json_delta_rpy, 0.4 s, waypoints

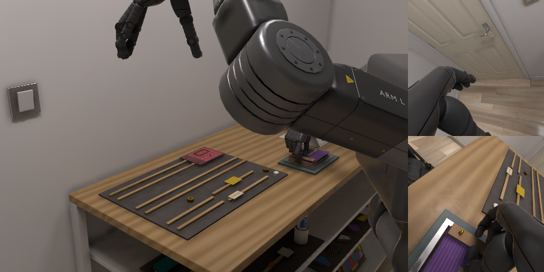R 106 -654 31, -9 4 -100, 54 84 -1, 8, tips 18 29 107, 18 60 108, 6 45 65, -10 42 58, -22 41 52. L 466 82 531, 0 0 -100, -100 0 0, 96, tips 15 12 123, 21 -106 124, 4 -106 125, -13 -107 122, -28 -104 102. Base. Camera 331 787 646, 8 -93 -35, -100 -9 0

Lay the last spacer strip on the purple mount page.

{"right": {"position": {"x": 0.3, "y": -0.4, "z": -1.9}, "grip": 0.12, "thumb": {"thumb_x": -0.3, "thumb_y": -3.0, "thumb_z": 0.7}, "index": {"index_x": 0.1, "index_y": 2.1, "index_z": 0.1}, "middle": {"middle_x": 0.0, "middle_y": 0.1, "middle_z": 0.0}, "ring": {"ring_x": -0.3, "ring_y": -0.6, "ring_z": -0.2}, "little": {"little_x": 0.5, "little_y": -0.4, "little_z": 0.0}}, "left": {"position": {"x": 0.1, "y": -0.1, "z": 0.0}}, "base": {"forward": 0.1, "left": 0.0, "turn_left": 0.0}}
